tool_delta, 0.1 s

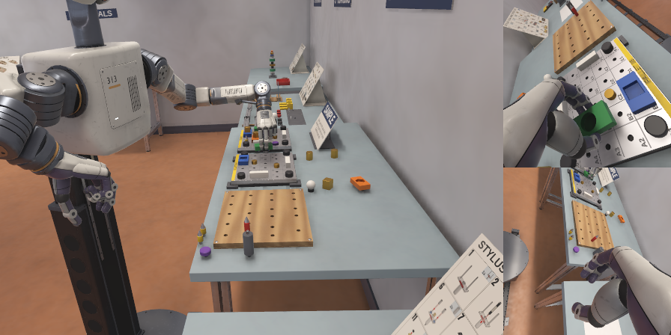R -319 334 622, 0 100 1, 55 -1 84, 39, tips 15 20 124, 24 74 126, 6 74 125, -10 40 66, -22 39 59. L 19 522 1473, 1 100 -2, -5 2 100, 35, tips 15 -23 124, 23 -73 125, 6 -73 125, -10 -42 56, -22 -42 51. Base. Camera 589, -2 39 92, 100 5 0

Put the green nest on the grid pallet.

R500500500500500500500t500500500i499500500m500501500r500500500l500500500 L512530513499501510485t500482495i499510498m500509497r500499499l500500500
